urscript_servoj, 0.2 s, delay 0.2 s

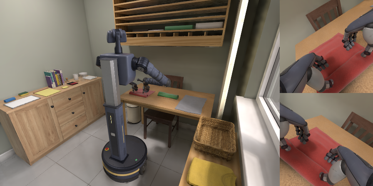R joints 42 34 -77 103 20 -60 76, 484 -50 91, -8 22 -97, 99 9 -6, 40, tips 15 19 124, 21 75 125, 4 74 126, -13 74 122, -28 76 109. L joints 68 38 -109 101 28 -40 85, 493 81 91, -11 -20 -97, -96 26 6, 40, tips 15 -19 124, 21 -75 125, 4 -74 125, -13 -75 122, -28 -77 110. Torso joints 762. Base. Camera -1065 -738 788, 83 40 -39, 42 -91 -3
servoj([0.7261, 0.5909, -1.3499, 1.7994, 0.3453, -1.0391, 1.3264]) # right
rq_move(148) # right
set_thumb([0.015, 0.019, 0.124]) # right
set_index([0.021, 0.075, 0.125]) # right
set_middle([0.004, 0.074, 0.126]) # right
set_ring([-0.013, 0.074, 0.122]) # right
set_little([-0.028, 0.076, 0.109]) # right
servoj([1.1785, 0.6670, -1.8984, 1.7626, 0.4957, -0.6960, 1.4823]) # left
rq_move(148) # left
set_thumb([0.015, -0.019, 0.124]) # left
set_index([0.021, -0.075, 0.125]) # left
set_middle([0.004, -0.074, 0.125]) # left
set_ring([-0.013, -0.075, 0.122]) # left
set_little([-0.028, -0.077, 0.110]) # left
set_torso([0.762])
set_base([0.000, 0.000, 0.0000])

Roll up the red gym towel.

servoj([0.7115, 0.6046, -1.3466, 1.8535, 0.3122, -1.0699, 1.3469]) # right
set_middle([0.004, 0.075, 0.126]) # right
servoj([1.1633, 0.6943, -1.8807, 1.8206, 0.4452, -0.7279, 1.5088]) # left
rq_move(147) # left
set_ring([-0.013, -0.075, 0.123]) # left
set_little([-0.028, -0.077, 0.109]) # left
set_base([0.000, 0.000, -0.0003])
